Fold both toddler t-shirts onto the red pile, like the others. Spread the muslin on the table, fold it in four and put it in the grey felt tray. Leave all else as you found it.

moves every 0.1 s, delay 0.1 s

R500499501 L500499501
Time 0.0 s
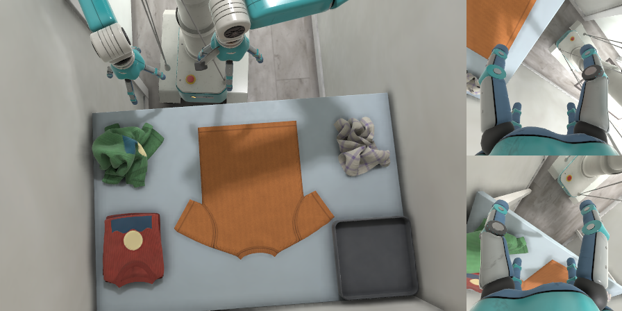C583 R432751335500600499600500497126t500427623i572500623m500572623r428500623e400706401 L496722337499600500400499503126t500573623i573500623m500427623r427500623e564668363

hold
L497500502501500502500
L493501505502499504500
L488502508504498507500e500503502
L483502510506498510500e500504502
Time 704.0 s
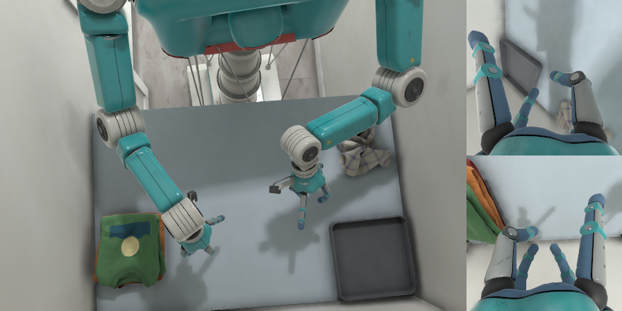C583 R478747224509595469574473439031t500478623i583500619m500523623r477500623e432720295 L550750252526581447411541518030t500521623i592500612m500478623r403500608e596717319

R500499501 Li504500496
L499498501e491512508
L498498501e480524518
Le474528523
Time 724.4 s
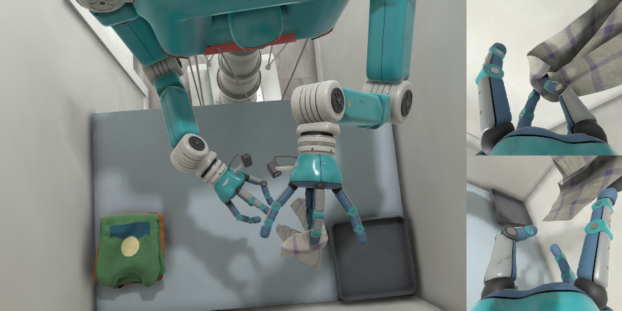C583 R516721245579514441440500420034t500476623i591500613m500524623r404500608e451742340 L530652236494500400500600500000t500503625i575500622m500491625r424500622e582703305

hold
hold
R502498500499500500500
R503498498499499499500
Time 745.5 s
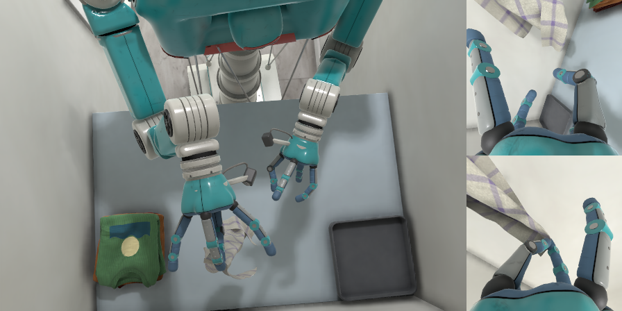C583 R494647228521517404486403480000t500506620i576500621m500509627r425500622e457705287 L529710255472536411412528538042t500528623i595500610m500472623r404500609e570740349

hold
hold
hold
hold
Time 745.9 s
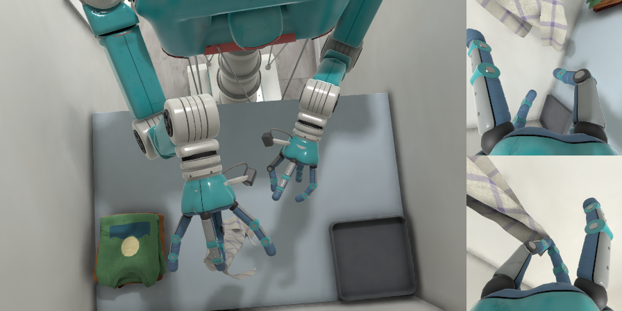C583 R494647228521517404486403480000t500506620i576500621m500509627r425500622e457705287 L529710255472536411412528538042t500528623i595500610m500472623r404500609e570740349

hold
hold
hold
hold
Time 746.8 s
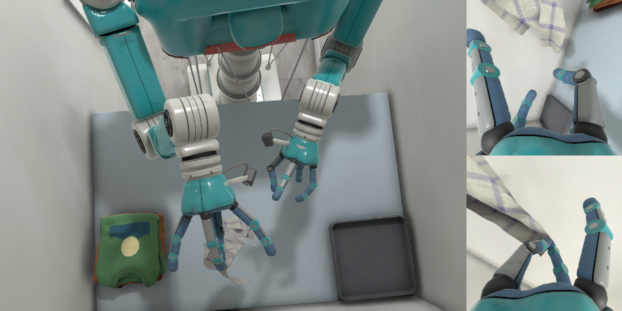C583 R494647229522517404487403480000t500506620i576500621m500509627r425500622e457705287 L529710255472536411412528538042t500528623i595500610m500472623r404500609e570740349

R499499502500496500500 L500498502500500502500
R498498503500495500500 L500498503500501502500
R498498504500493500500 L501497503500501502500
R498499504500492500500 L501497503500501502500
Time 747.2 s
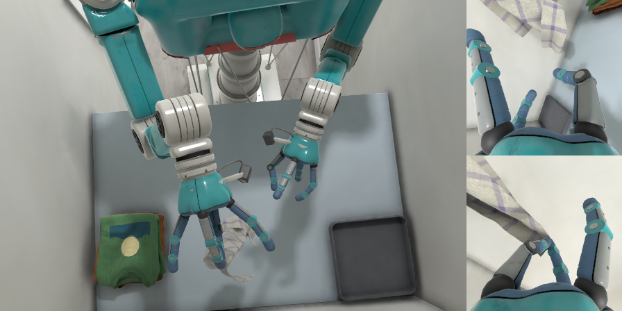C583 R494647229529517406488403479000t500506620i576500621m500509627r425500622e456706287 L529709256471535411412525539042t500528623i595500610m500472623r404500609e570740350

R499499503500492500500 L501498504501501502500
R498499503500492500500 L500498504501501502500
R498498504500492500500 L501498504500501502500
R498498504500492500500 L501497504500501502500
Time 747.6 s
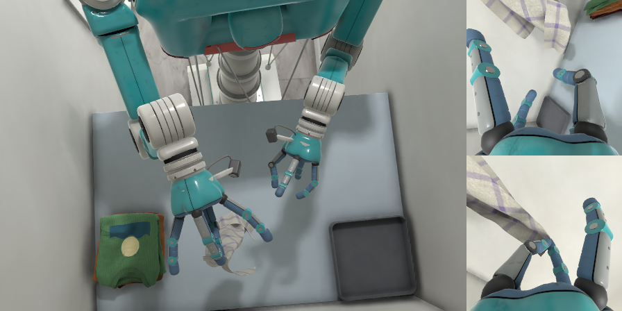C583 R494647231540518410491403477000t500506620i576500621m500509627r425500622e454707287 L529709257468534412411522541042t500528623i595500610m500472623r404500609e570740351

R499498504500492500500 L501497504500501502500
R499499503500492500500 L500497503500501502500
R498499503500492500500 L501498503500501502500
R498499504500492500500 L501497503501501502500
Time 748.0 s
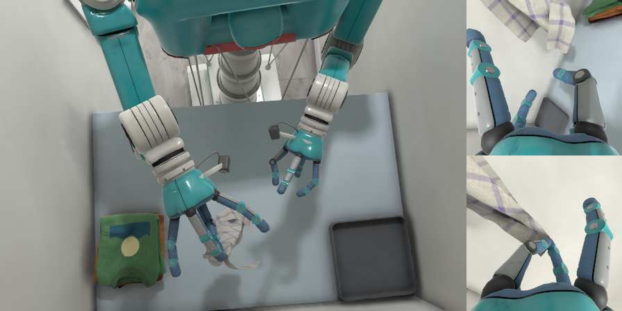C583 R493647232551518416494403476000t500506620i576500621m500509627r425500622e451708287 L529708258466534412411520542042t500528623i595500610m500472623r404500609e571741352

R499498504500492500500 L501497504501501503500
R499498504500492500500 L500497504500501503500
R498499503500493499500 L500498504500501502500
R498499503500492500500 L501498503500501502500
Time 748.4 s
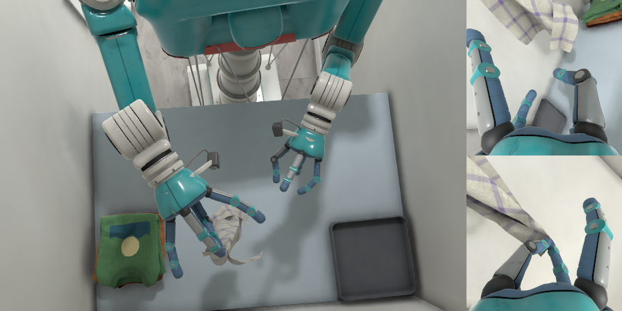C583 R493647233560517422496403476000t500506620i576500621m500509627r425500622e450708287 L530707260463533413411516544042t500528623i595500610m500472623r404500609e571741352

R499499503500492500500 L501498503500501502500
R499499504500492500500 L501497504501502502500
R498499504500492500500 L501497504501502502500
R498498503500492500500 L500497503500501502500
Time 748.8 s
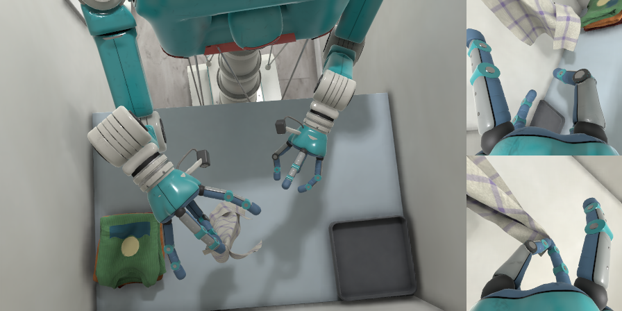C583 R493647235569518430500403475000t500506620i576500621m500509627r425500622e448708286 L530707261460533414412513546042t500528623i595500610m500472623r404500609e572741353

R498498503500492500500 L500497503500501502500
R499499504500492500500 L501497504500501502500
R499499504500492500500 L501498504500501502500
R499499503500493500500 L501498503501501503500
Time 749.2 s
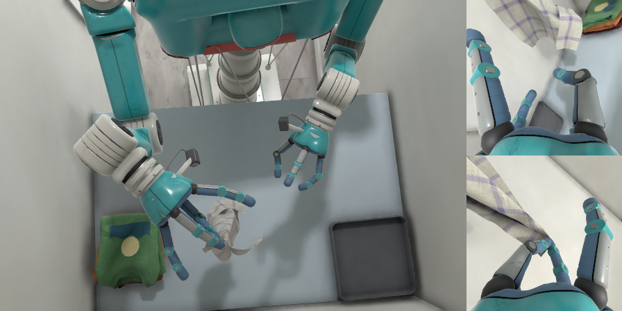C583 R492647236577518439503403475000t500506620i576500621m500509627r425500622e446708286 L530706262458531415412510547042t500528623i595500610m500472623r404500609e572741354

R498498503500493499500 L500497503
R499498503500494499500 L500497503500501502500
R499498502499495500500 L500498503
R500499502
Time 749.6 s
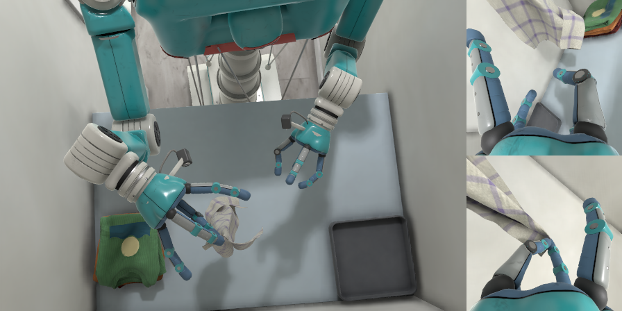C583 R492647237582517446504403476000t500506620i576500621m500509627r425500622e445707285 L530706263456531416413507548042t500528623i595500610m500472623r404500609e573742355

R500499502500498500500
hold
hold
hold
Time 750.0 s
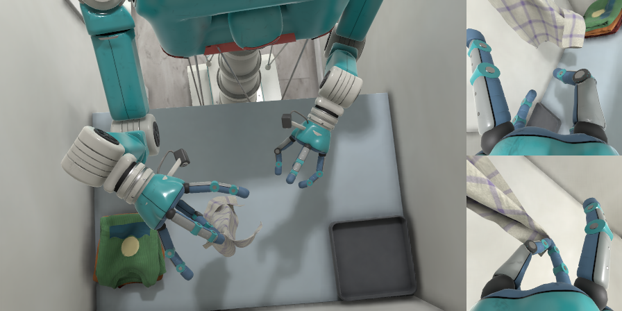C583 R492647237583517447505403476000t500506620i576500621m500509627r425500622e445707285 L530706263456531416413507548042t500528623i595500610m500472623r404500609e573742355

hold
hold
hold
L498498499500500501500t500499500m500501500
L496497497499499501500t500492498i500500499m500510497r501500501
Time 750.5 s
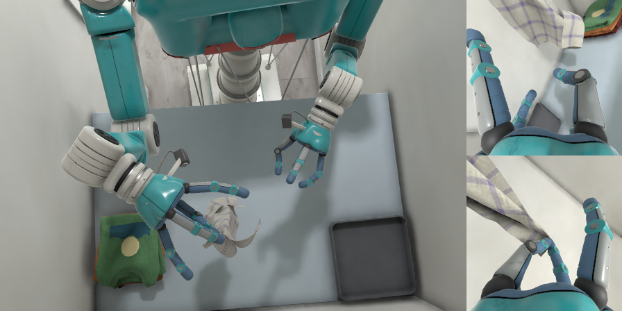C583 R492647237583517447505403476000t500506620i576500621m500509627r425500622e445707285 L530706263456531416413507548042t500528623i595500610m500472623r404500609e572741354

L492496494498499502500t500497500i501500499m500503500r500500499
L489496492498499502500t500492497i501500499m500510496r501500500
L488496490497499503500t500502501m500498502r499500499
L488496488496498503500i503500497m500498501e492498495
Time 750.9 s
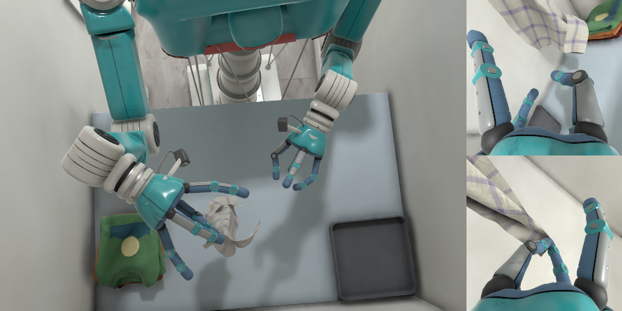C583 R492647237583517447505403476000t500506620i576500621m500509627r425500622e445707285 L527705260456527414412506547029t500521622i594500611m500479621r407500611e569741353

L487496487497498503500r498500498
L488497487497498503500r497500497
L488498487497498503500i502500498
L489498486496498503500r498500498e497497493
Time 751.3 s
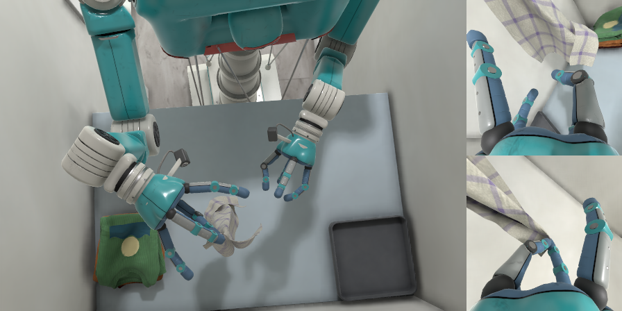C583 R492647237583517447505403476000t500506620i576500621m500509627r425500622e445707285 L522704254458522412410504544035t500524623i594500611m500476623r407500611e565740351

L490498486496498503500e504497490
L491499486497498503500i502500498e502497491
L491499486498498503500r498500498e501496489
L491499486498499502500i502500498e503495487
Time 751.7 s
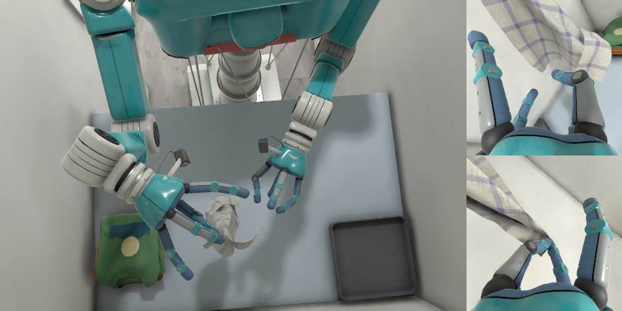C583 R492647237583517447505403476000t500506620i576500621m500509627r425500622e445707285 L518703248460516410409502541036t500525623i593500612m500476623r407500612e565739348

L492500485498499501500i502500498r498500498e502495488
L493500485498499501500i504500496r496500496e503494487
L493500486e505494486
L495501487499499501500e503495489
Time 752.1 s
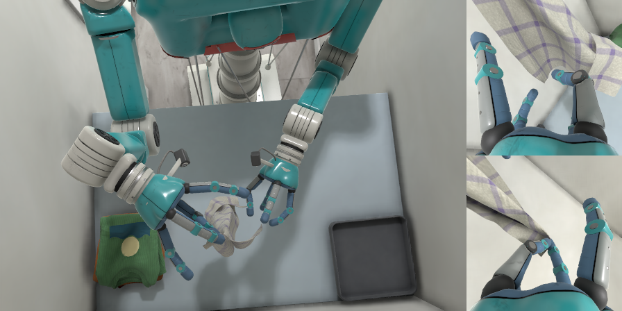C583 R492647237583517447505403476000t500506620i576500621m500509627r425500622e445707285 L514704240461512409408501540036t500525623i592500613m500476623r408500612e566736341

L497501490e502496492
L497500494e503497494
L499499498500500501500e502499497
hold
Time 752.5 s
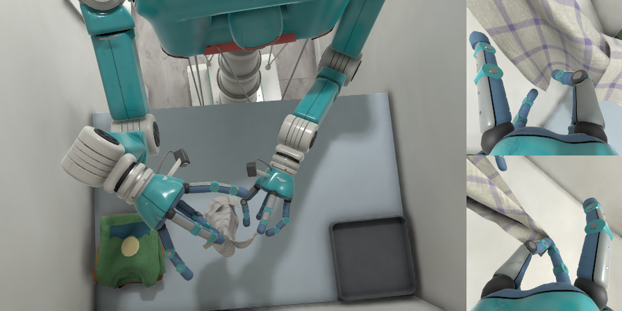C583 R492647237583517447505403476000t500506620i576500621m500509627r425500622e445707285 L512705236461511408408500539036t500525623i592500612m500476623r408500612e567735338

L500498501
hold
Lt500495500m500504500
L499499500
L499499499t500494500m500504500
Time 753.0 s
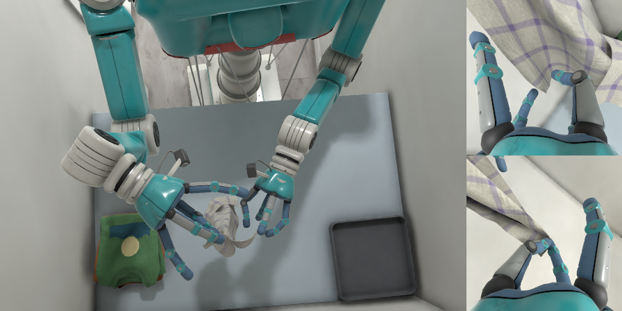C583 R492647237583517447505403476000t500506620i576500621m500509627r425500622e445707285 L512704236461511408408499539030t500521623i592500612m500478623r408500612e567735338

Lt500494500m500504500
Lt500495500m500504500
Lt500495500m500504500
Lt500495500m500505500
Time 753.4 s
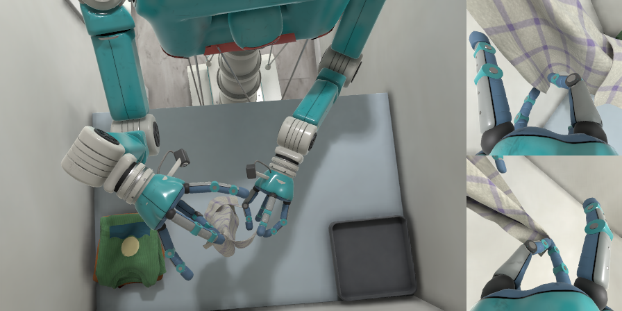C583 R492647237583517447505403476000t500506620i576500621m500509627r425500622e445707285 L512704235461511408408499539021t500516623i592500612m500482623r408500612e567734338

Lt500495500m500505500
Lt500495500m500505500
Lt500494500m500505500
Lt500494500m500505500
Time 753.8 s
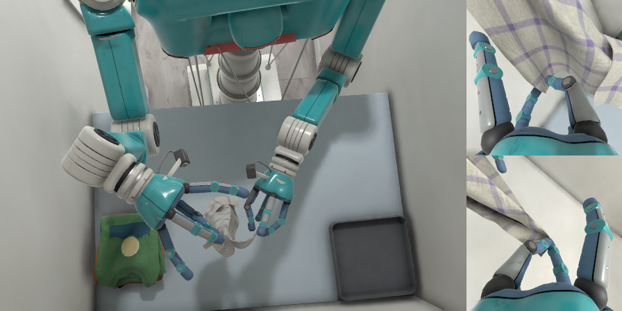C583 R492647237583517447505403476000t500506620i576500621m500509627r425500622e445707285 L512704235461511408408499539009t500509624i592500612m500487623r408500612e567734338

Lt500494500m500505500
Lm500505500
Lt500494500m500505500
Lt500494499m500506499
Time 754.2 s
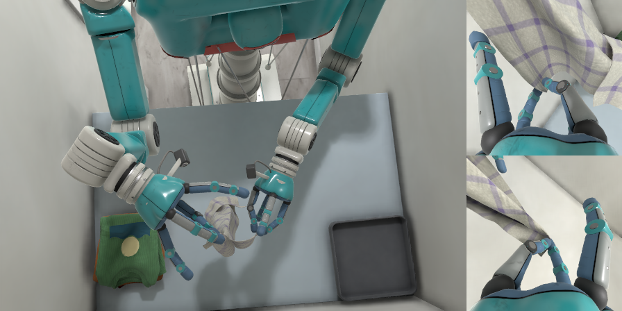C583 R492647237583517447505403476000t500506620i576500621m500509627r425500622e445707285 L512704235461511408408499539000t500504624i592500612m500491624r408500612e567734338

Lm500508501
Lt500496498m500509501
Lt500481489i503500498m500524484r497500498
Lt500470476i501500500m500540460r499500500
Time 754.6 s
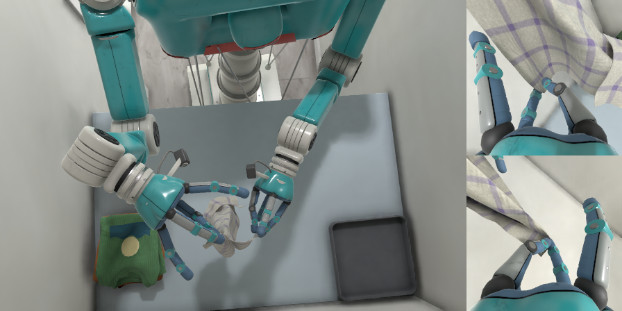C583 R492647237583517447505403476000t500506620i576500621m500509627r425500622e445707285 L512704235461511408408499539000t500503625i593500612m500492628r407500612e567734338

Lt500463464i497500502m500545440r503500502
Lt500466466i494500504m500545443r506500505
Lt500468468i494500504m500544446r506500504
Lt500469469i497500502m500544447r503500502
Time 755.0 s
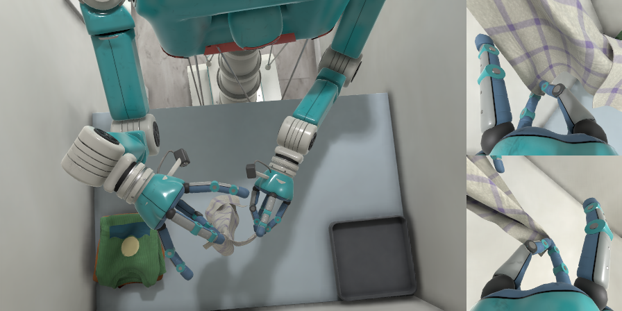C583 R492647237583517447505403476000t500506620i576500621m500509627r425500622e445707285 L512705235461511408408499539000t500498622i586500617m500492625r413500616e567734338

Lr502500501
Li501500499r504500503
Lr505500503
hold
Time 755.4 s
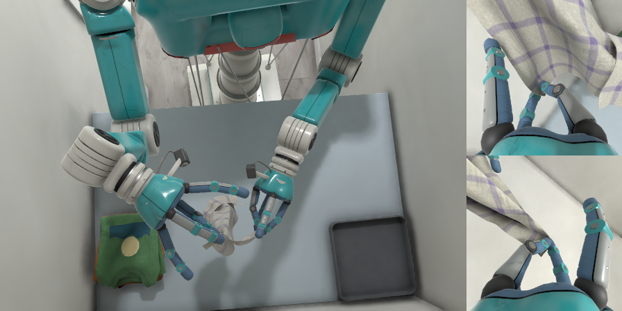C583 R492647237583517447505403476000t500506620i576500621m500509627r425500622e445707285 L512704235461511408408499539000t500498622i582500620m500492625r416500618e567734338

Lr501500500
Lr501500500
Lr502500501
Lr504500502
Lr504500502
hold
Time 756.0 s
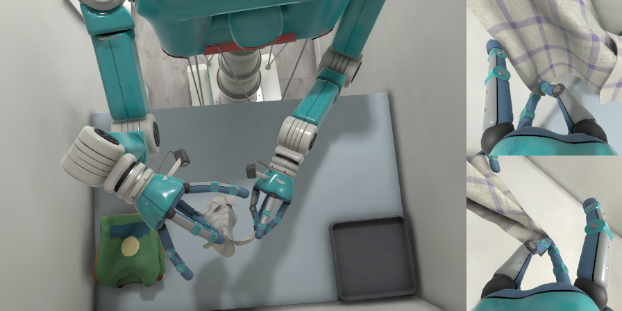C583 R492647237583517447505403476000t500506620i576500621m500509627r425500622e445707285 L512704235461511408408499539000t500498622i581500620m500492625r421500621e567734338

Lr502500501
Lr502500501
hold
hold
